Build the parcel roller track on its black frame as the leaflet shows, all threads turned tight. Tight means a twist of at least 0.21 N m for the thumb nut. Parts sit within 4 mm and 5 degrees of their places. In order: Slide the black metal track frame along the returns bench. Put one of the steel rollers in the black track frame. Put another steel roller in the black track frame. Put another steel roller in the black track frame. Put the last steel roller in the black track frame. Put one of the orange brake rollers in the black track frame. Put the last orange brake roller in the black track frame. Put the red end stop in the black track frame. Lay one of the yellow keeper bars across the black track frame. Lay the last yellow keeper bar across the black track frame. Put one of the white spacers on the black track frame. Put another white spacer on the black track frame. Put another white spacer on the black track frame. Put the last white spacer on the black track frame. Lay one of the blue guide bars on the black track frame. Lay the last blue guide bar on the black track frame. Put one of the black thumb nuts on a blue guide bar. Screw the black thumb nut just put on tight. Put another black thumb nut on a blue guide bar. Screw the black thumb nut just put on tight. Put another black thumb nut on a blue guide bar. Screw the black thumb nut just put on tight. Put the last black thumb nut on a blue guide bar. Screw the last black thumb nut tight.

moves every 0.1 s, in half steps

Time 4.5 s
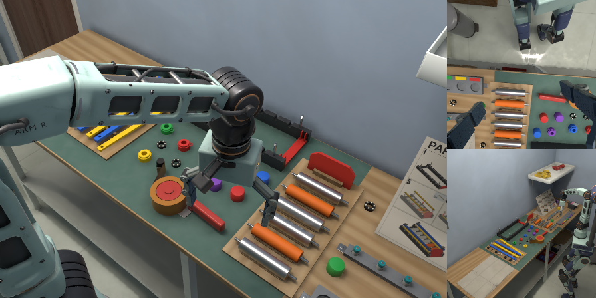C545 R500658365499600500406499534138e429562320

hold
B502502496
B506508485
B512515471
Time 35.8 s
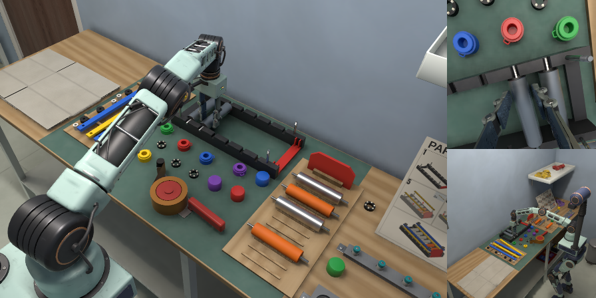C545 R491720509497600501422497563043e466630426

hold
hold
hold
R500492500
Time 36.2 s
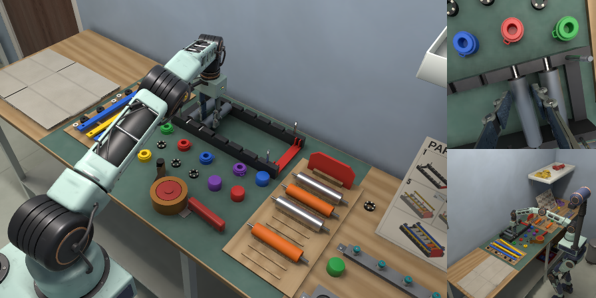C545 R491720509497600501422497563043e466630426

R500480498500500500504e504492496
R504462494500504500500e508480490
R510446486500510500500e508464484
R517434473500520500500e509446474
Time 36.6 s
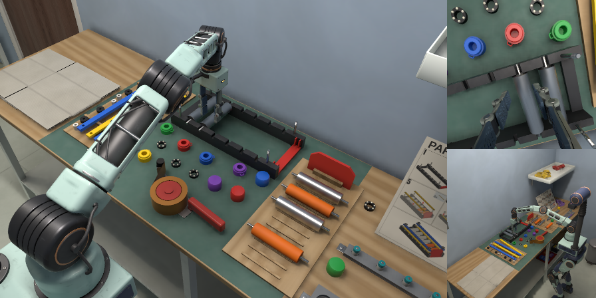C545 R492711507498600501426497567047e467626424

R525430461498528500500e511440464
R533434451498534500500e517438457
R536448443500536500500e519438455
R542468435500536502500
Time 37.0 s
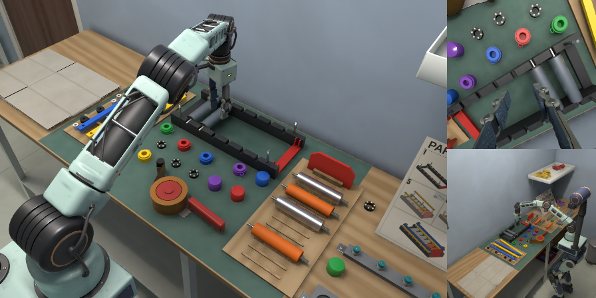C545 R500698495498600502445498584047e471612415

R548482427498536502500
R550494424498536500500
R550498422498536500500
R552500418500538500500
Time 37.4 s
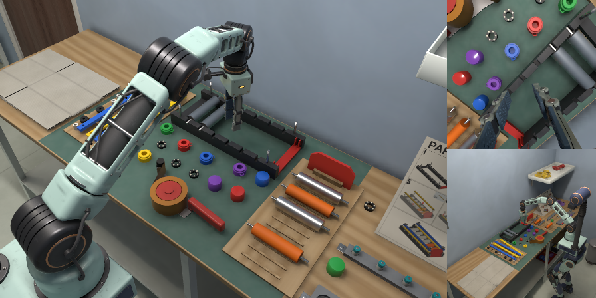C545 R510697479498600501470498595047e474601404

R554500420500536500500
R552500420498536500500
R550500422498536502500e515480456
R552500420498536500500e515480456
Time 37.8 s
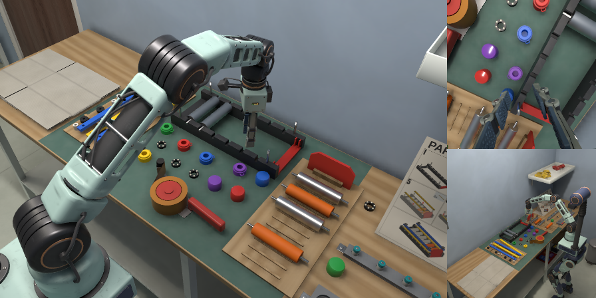C545 R522697461498600501498499600047e477595393

R552502422500536500500
R550506422500536500500
R550514422498538500500
R550524424498538500500
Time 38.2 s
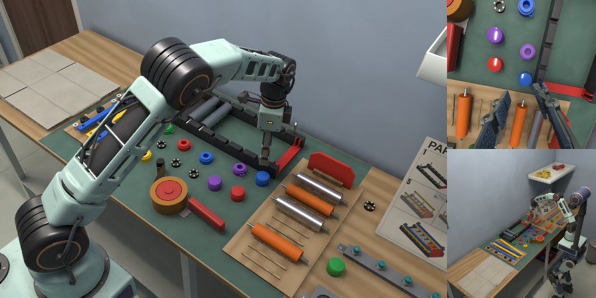C545 R532699444499600501526499597047e479592385

R548532427500536500500
R546536429500534500500
R546538429500536500500
R542538433498534500500
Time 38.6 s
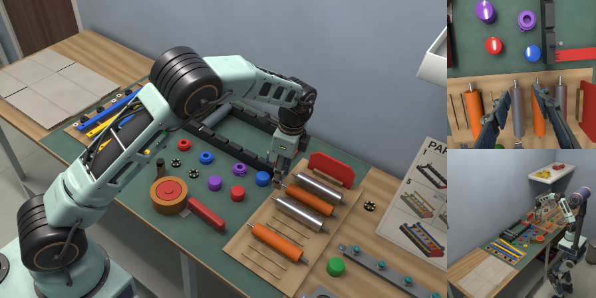C545 R542707428498600501551500586047e483593380

R540534441498530500500
R529524459500522498500
R517514473500514498500
R506506488
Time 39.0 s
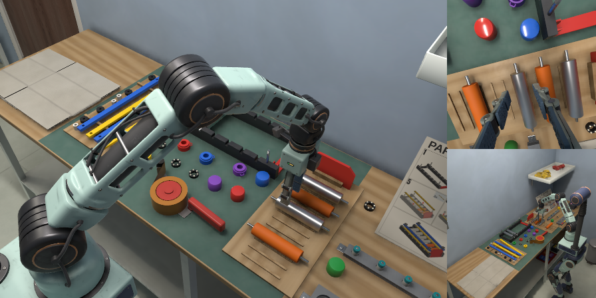C545 R548712420499600501563500578047e486595378

hold
hold
hold
R500510500
R500520500e508510498
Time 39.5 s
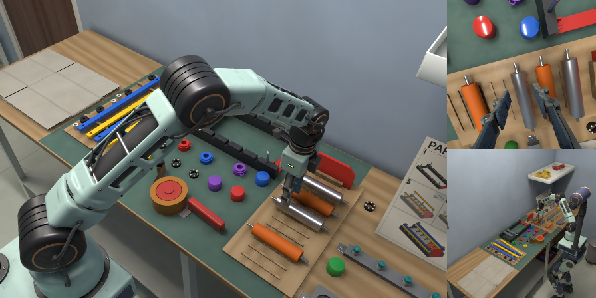C545 R548713420499600501563500578047e486595378

R498534502500502500500e512516500
R496542502
R498540502
R498534500
